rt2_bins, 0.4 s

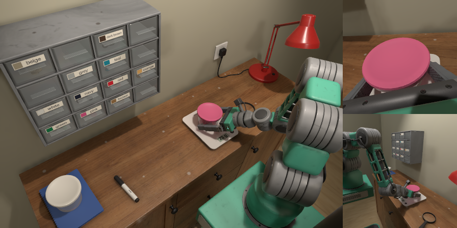R 499 -166 844, 80 33 -50, 39 -92 0, 110. Camera 3 454 1700, 52 -43 -73, -60 -80 4

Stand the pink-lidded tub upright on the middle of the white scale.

0 89 112 157 128 128 128 0
